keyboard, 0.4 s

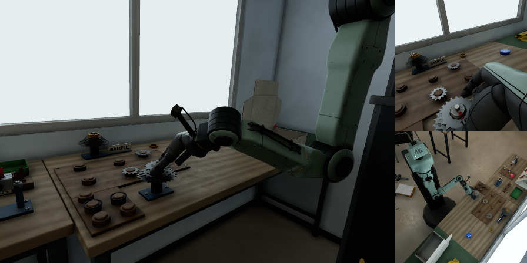R -97 245 603, -68 73 6, 7 -2 100, 46, tips 19 12 149, 20 100 150, 8 53 79, -14 50 70. Base. Camera 331, 1 23 97, 100 -6 0

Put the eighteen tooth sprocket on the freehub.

> f7 x15 thumb 1 -2 0 index 0 1 0
